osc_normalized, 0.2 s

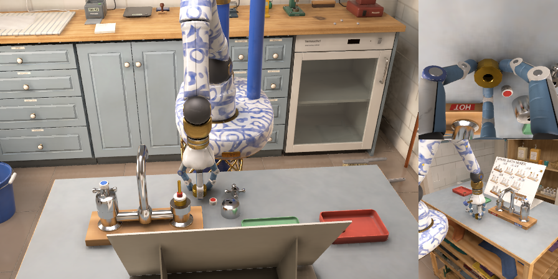R 402 -71 857, 1 0 -100, 50 86 1, 39, tips 0 -27 146, 24 14 146, -24 14 146. Base. Camera 1412 -102 1616, -86 5 -51, 6 100 -1

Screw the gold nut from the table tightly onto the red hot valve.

[-0.001, 0.000, 0.005, 0.000, 0.000, 0.000, 0.59, 0.000, 0.037, -0.015, -0.056, -0.035, -0.028, 0.053, -0.028, -0.030, 0.000, 0.000, 0.000]
